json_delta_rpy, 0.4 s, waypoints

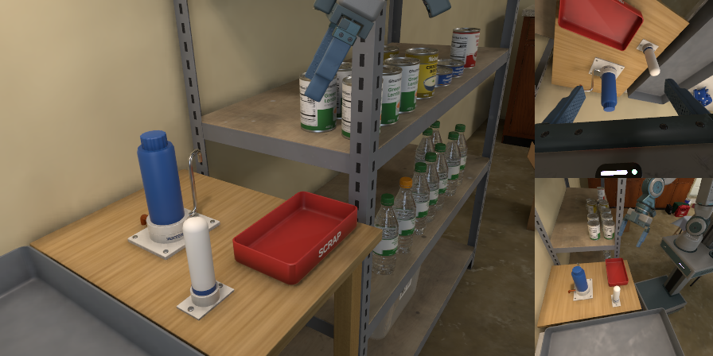R 529 41 282, 42 23 -88, -41 91 4, 110. Base. Camera 302 572 418, 45 -78 -43, -88 -48 -6

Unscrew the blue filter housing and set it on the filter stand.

{"arm": {"position": {"x": 93.1, "y": 34.4, "z": -23.5}, "rotation": {"roll": -9.5, "pitch": 1.1, "yaw": -3.8}}}
